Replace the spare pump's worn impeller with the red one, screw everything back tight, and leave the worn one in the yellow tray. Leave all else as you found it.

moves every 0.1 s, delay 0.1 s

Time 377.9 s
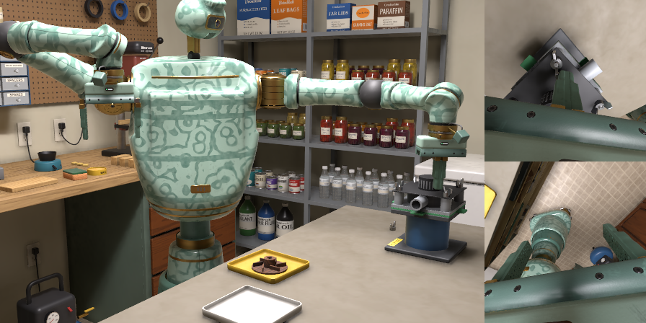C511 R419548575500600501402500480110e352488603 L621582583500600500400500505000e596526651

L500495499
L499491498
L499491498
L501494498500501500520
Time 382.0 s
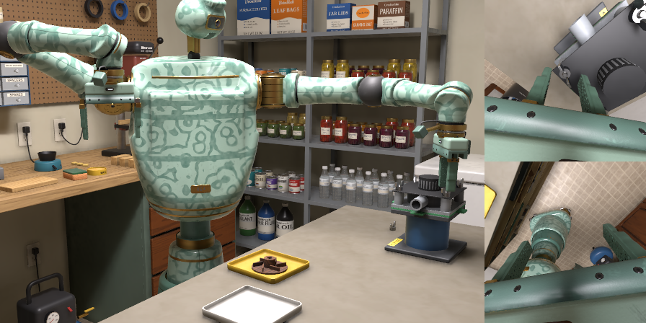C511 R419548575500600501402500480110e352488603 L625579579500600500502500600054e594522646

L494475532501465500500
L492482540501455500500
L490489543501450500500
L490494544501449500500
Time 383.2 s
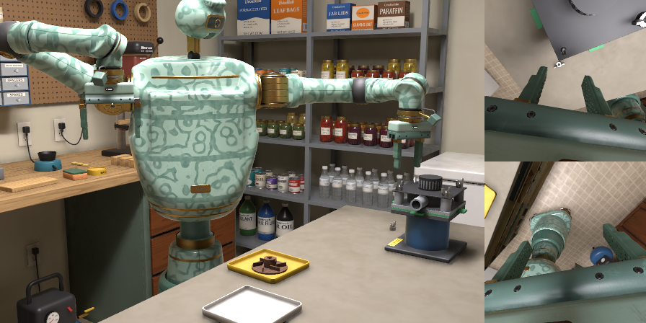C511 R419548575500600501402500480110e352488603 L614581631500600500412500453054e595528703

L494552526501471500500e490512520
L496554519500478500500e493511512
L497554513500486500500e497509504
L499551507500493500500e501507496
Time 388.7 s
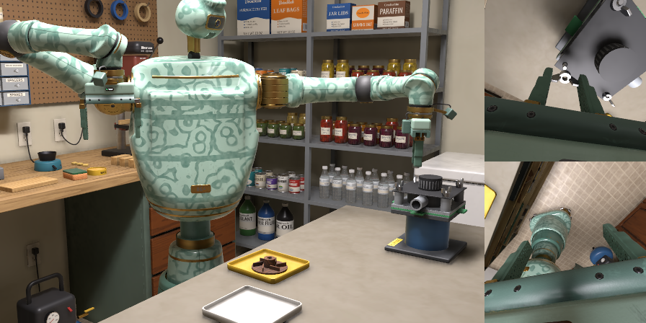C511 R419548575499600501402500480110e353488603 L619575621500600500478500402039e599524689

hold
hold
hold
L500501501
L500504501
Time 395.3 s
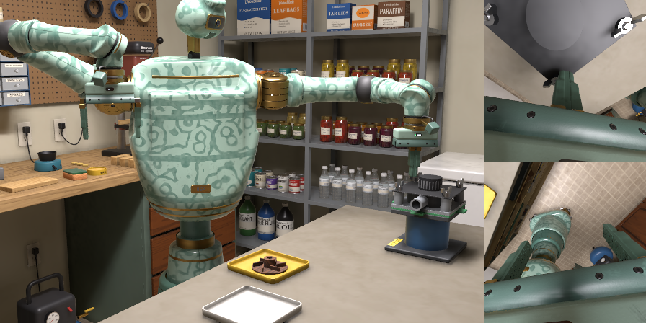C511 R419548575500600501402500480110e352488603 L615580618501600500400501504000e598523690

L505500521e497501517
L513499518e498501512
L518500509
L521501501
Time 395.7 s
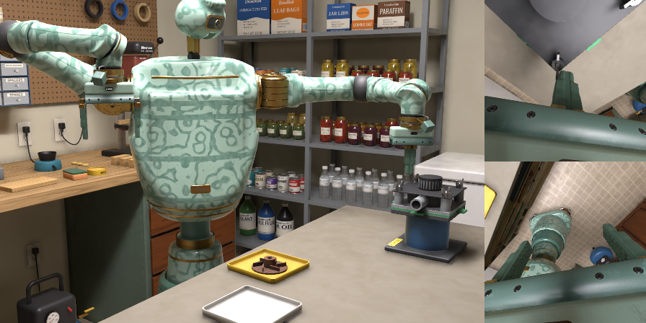C511 R419548575500600501402500480110e352488603 L617580625499600499400499504000e597524694

L520501492
L515500485
L505500481
L496499480
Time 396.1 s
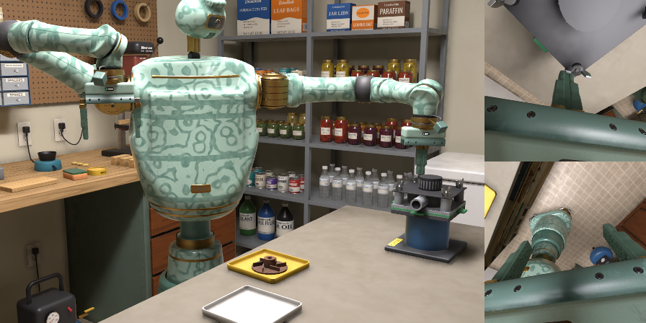C511 R419548575500600501402500480110e353488603 L624581622499600500400499504000e599524688

L488499483
L483499489
L480500499
L479500507
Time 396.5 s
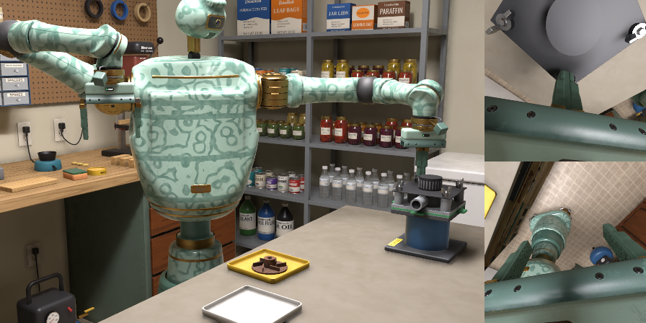C511 R419548575499600501402500480110e353488603 L619581616500600500400500504000e599524686

L484499515
L492499519
L502500520
L510500519
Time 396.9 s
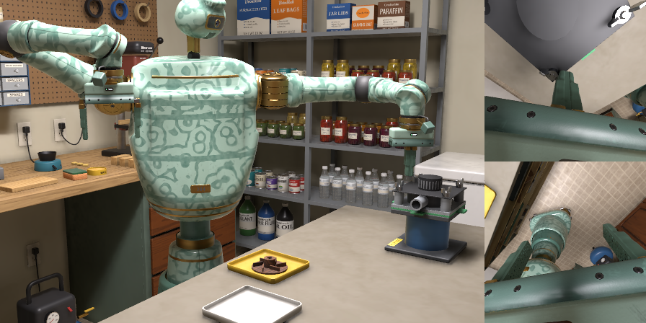C511 R419548575500600501402500480110e352488603 L614581621500600500400500504000e598523693

L517500513
L521500505
L521500496
L516500487
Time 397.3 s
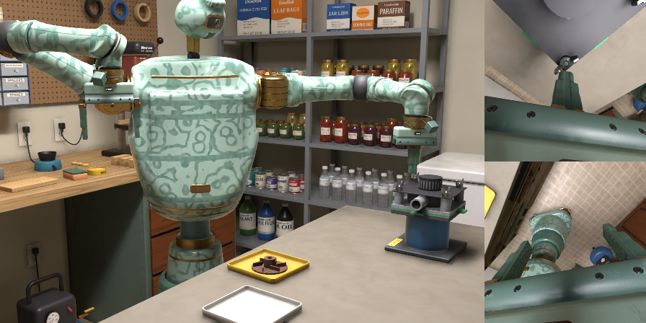C511 R419548575500600501402500480110e352488603 L621581625499600500400499504000e598523693

L508500482
L500500480
L491500481
L485500486
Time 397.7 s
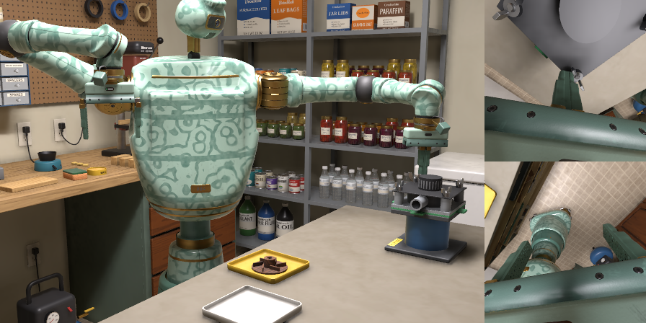C511 R419548575500600501402500480110e353488603 L623581618500600500400500504000e599524685

L481499495
L478499503
L481499512
L489499518
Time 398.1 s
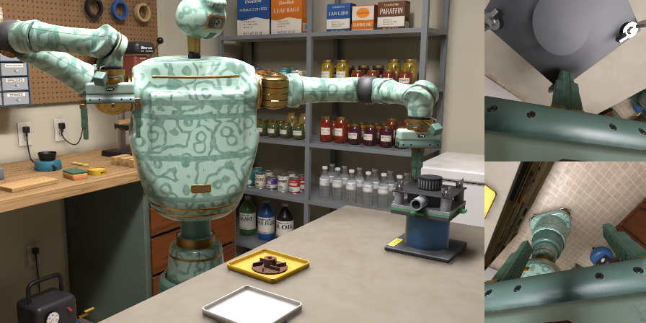C511 R419548575499600501402500480110e353488603 L616581617500600500400500504000e599524688

L499500521
L507500521
L514500516
L519500508
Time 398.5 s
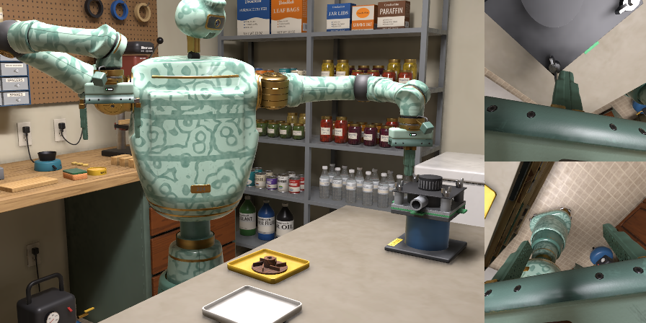C511 R419548575500600501402500480110e352488603 L616581625500600500400500504000e597523695

L521500498
L519500490
L512500484
L504500480
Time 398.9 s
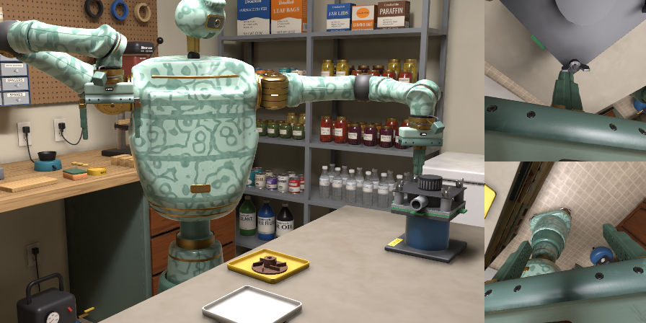C511 R419548575500600501402500480110e353488603 L624581623499600500400499504000e598523689

L494500480
L487500484
L482500492
L479499501
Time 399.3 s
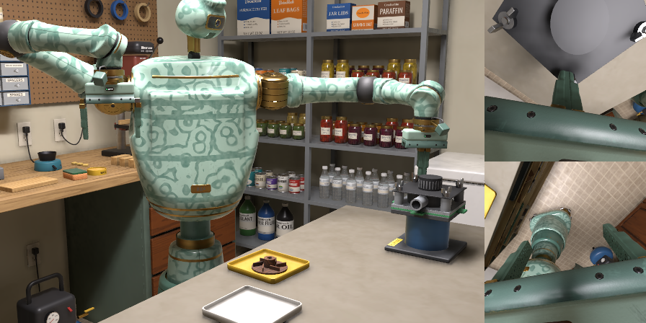C511 R419548575499600501402500480110e353488603 L621581616500600500400500504000e599524685

L480499509
L485499515
L495500520e497499519
L502500521e497500517
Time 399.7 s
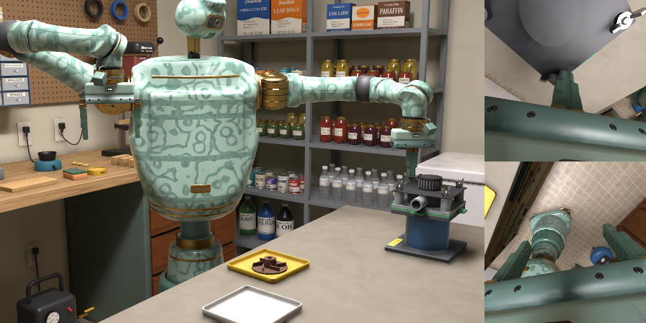C511 R419548575500600501402500480110e352488603 L614581620501600500400501504000e598523691

L503500514e498500511
Le499500504
hold
hold
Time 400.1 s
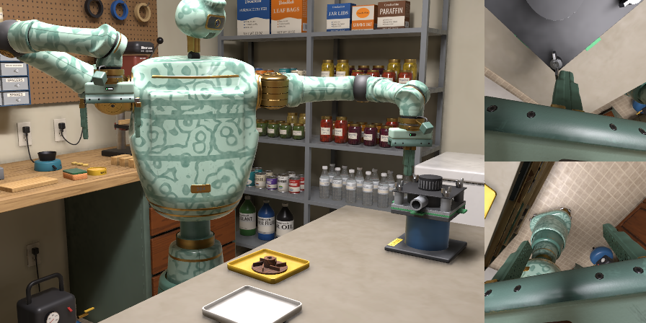C511 R419548575500600501402500480110e353488603 L615582625500600500400500504000e597523694

hold
hold
L499495500
L499490498
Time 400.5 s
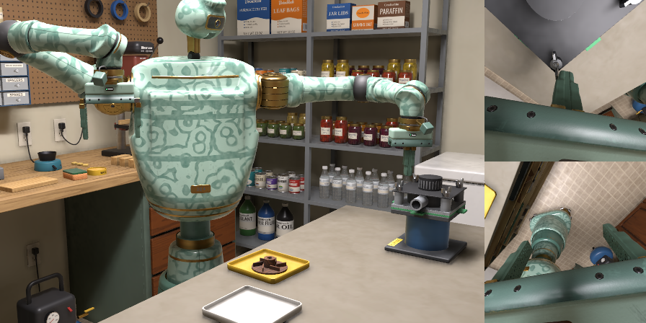C511 R419548575500600501402500480110e353488603 L615581624500600500400500504000e597523694

L500491498
L501494498500500500520
L504497497500501500500
L507499495
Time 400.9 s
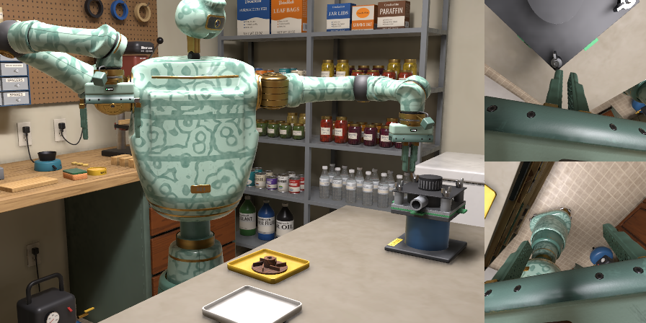C511 R419548575500600501402500480110e353488603 L616578623500600500400500505020e598523693

L508500494500502500500
L507500495
L505499497
L504500498
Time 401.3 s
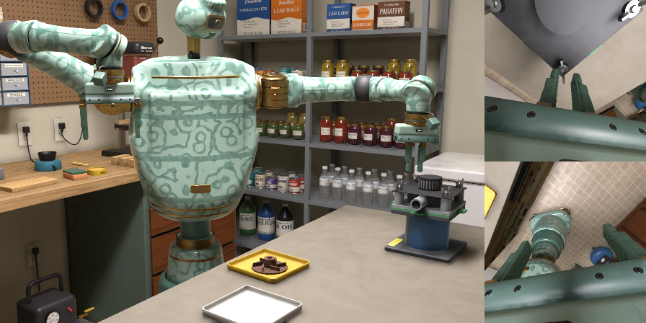C511 R419548575500600501402500480110e353488603 L619578621500600500400500506020e598524690

L502504499
L500508500
L500509501
L500508501500503500500
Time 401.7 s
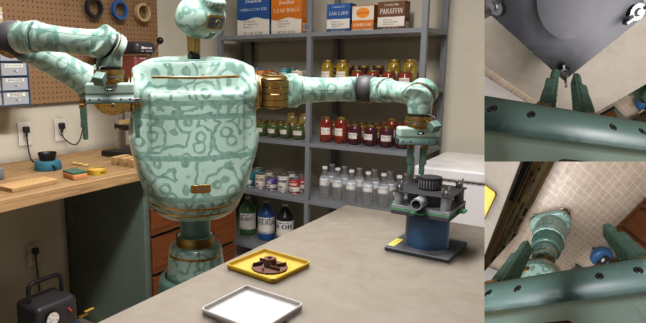C511 R419548575500600501402500480110e352488603 L619581621500600500400500507020e598524690

L500505501500517500500
L500502500499532500500
L500500500499538500500
L499499500500538500500
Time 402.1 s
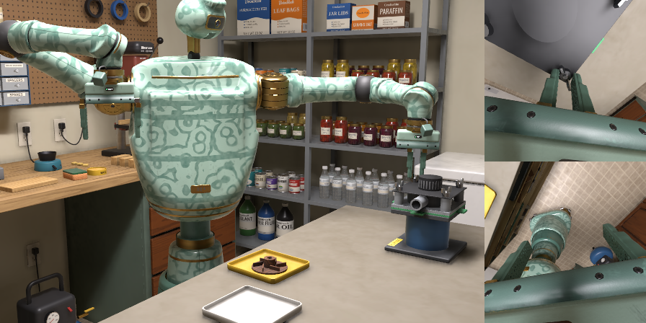C511 R419548575500600501402500480110e353488603 L619582621500600500410500545020e598524690

L500499500500534500500
L500499500499530501500
L500500501499527501500
L500500501500526500500
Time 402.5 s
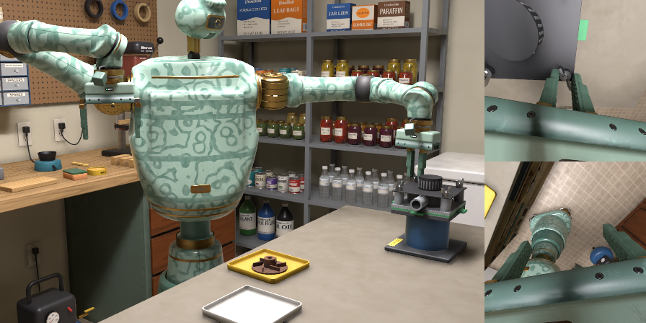C511 R419548575500600501402500480110e352488603 L619582621499600500440500580020e598523690

L500500501500527500500
L500500500500527500500
L500499500500527500500
L500499500500527500500
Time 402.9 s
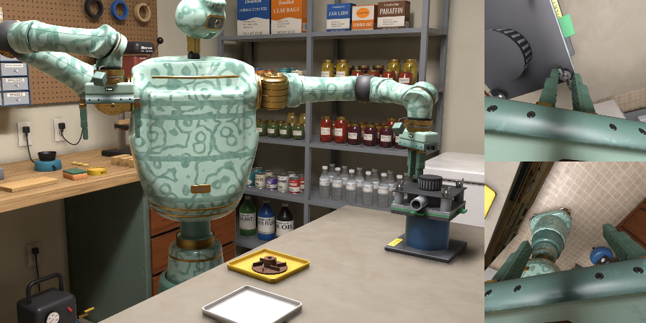C511 R419548575500600501402500480110e353488603 L619582621500600500476500597021e598523690

L500499500499527500500
L500499500499526500500
L500500501500520500500
L500500500500498500500
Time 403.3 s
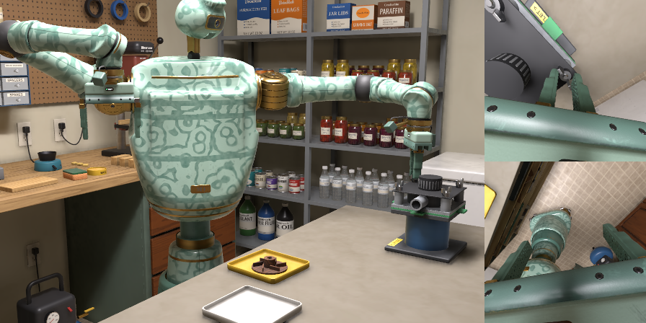C511 R419548575500600501402500480110e353488603 L619582621500600500510500599022e598523690

hold
hold
hold
hold
L500500500500500500507
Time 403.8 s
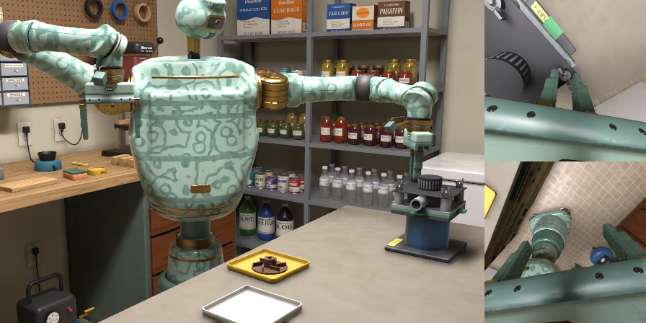C511 R419548575500600501402500480110e353488603 L619582621500600500503500600020e598523690

hold
L500499500
L500493501
L499486501
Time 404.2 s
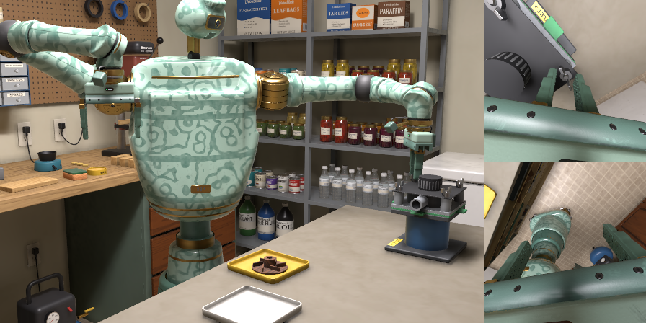C511 R419548575500600501402500480110e353488603 L619582620500600500503500600027e598523690

L491481498500498500500
L481479493500496500540
L466482488500493500540
L452487484500489500532
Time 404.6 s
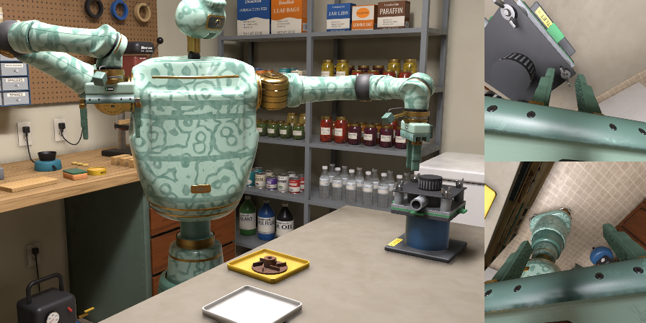C511 R419548575499600501402500480110e353488603 L614574619500600500498500600064e599523689

L446492482501487500500
L444495481501487501500
L444498480500487501500
L444499481500487500500
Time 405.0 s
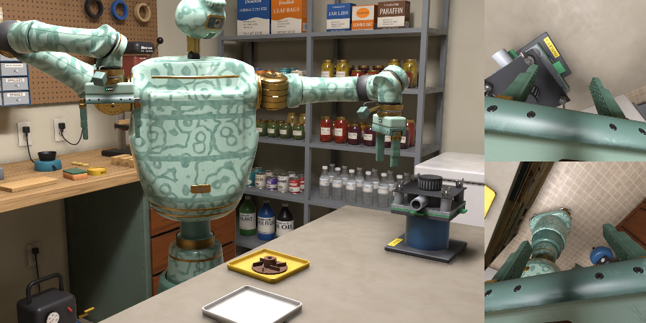C511 R419548575499600501402500480110e353488603 L590571611500600500479500598080e600525680

L444500482501487500500
L445500481500487501500e498507459
L445501481500487501500e496506458
L444501481500487500500
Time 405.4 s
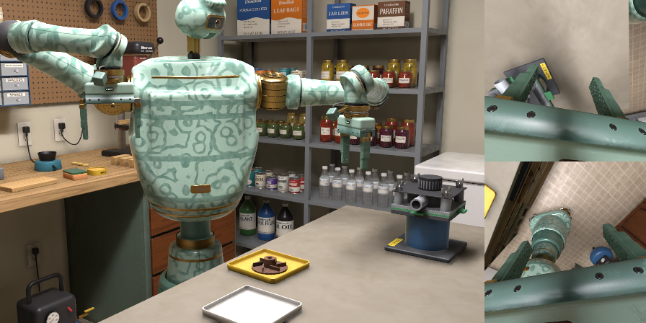C511 R419548575499600501402500480110e353488603 L567571602500600500460500592080e599528663

L445502481500487500500
L448503482500488501500
L460502487500491501500
L474501491500494500500
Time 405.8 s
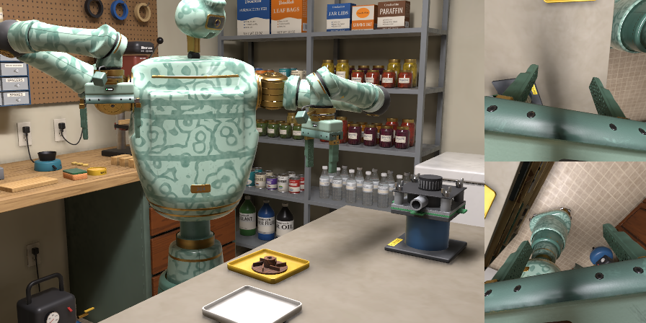C511 R419548575499600501402500480110e353487603 L544572595500600500444500583080e593532643

L486500496
L495500499499499501500
hold
hold
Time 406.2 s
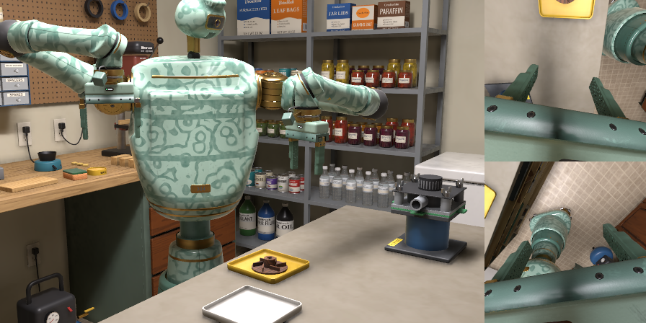C511 R419548575500600501402500480110e353487603 L539572593500600500441500580080e591533640

hold
hold
hold
hold
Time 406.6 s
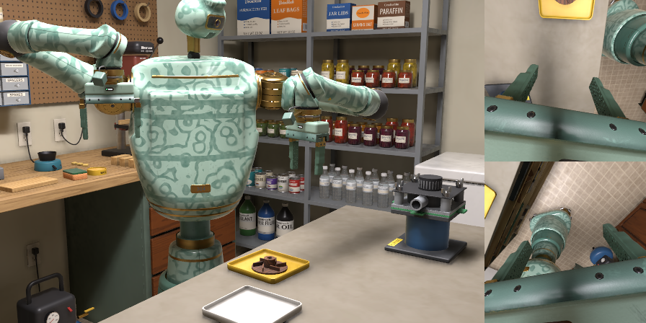C511 R419548575500600501402500480110e353488603 L539572593500600500441500581080e591533640

hold
hold
hold
hold
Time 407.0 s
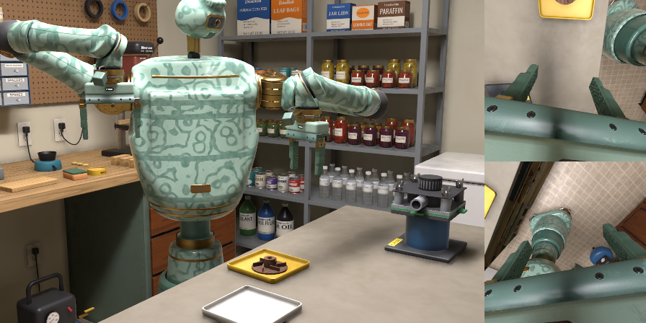C511 R419548575500600501402500480110e353488603 L539572593500600500441500581080e591533640

done
